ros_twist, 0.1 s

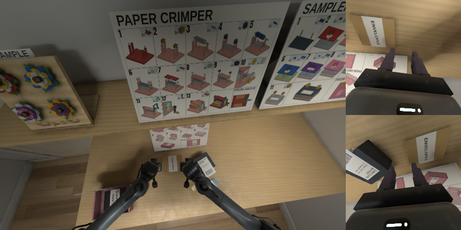R 277 -89 117, 19 0 -98, 0 100 0, 44. L 278 111 117, 19 -1 -98, 0 100 -1, 44. Base. Head 0 63. Camera 223 0 946, 45 0 -89, 0 -100 0

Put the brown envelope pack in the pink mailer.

right_twist: {linear: {x: 0.053, y: 0.005, z: -0.155}, angular: {x: 0.00, y: 0.31, z: 0.22}}
right_gripper: {position: 0.004}
left_twist: {linear: {x: 0.008, y: 0.005, z: -0.155}, angular: {x: 0.00, y: 0.31, z: 0.22}}
left_gripper: {position: 0.044}
cmd_vel: {linear: {x: 0.000, y: 0.000}, angular: {z: 0.00}}
head: {pan: 0.00, tilt: 0.00}
